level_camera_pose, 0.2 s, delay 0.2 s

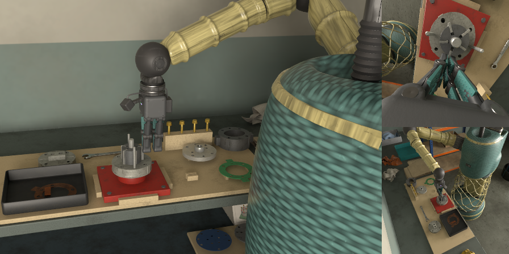R -86 519 1113, -1 100 0, -28 0 96, 3. Base. Camera 642, 1 38 92, 100 -3 0
R478630528499600500472500596003 B500500500

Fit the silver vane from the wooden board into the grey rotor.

R478630528499600500472500596018
